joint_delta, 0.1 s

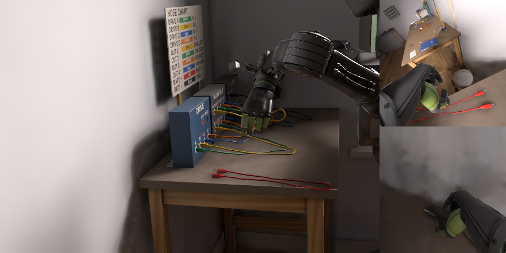R joints 112 70 -124 78 -120 79 -65, 491 -625 29, 23 -4 -97, -14 -99 1, 14, tips 18 27 107, 18 67 108, 6 43 74, -10 40 66, -21 39 59. L joints 132 48 -119 126 -90 108 -18, 398 283 138, 24 0 -97, 1 -100 0, 9, tips 18 -30 106, 18 -65 108, 7 -43 74, -10 -40 66, -22 -39 59. Torso joints 255. Base. Camera 137 1486 504, 32 -91 -26, -95 -31 -7

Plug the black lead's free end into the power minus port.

R465475500460507453492499t500500500i500500500m500500500r500500500l500500500 L500500500500500500500501t499500500i500500499m500500500r500500500l500500500 B500500500
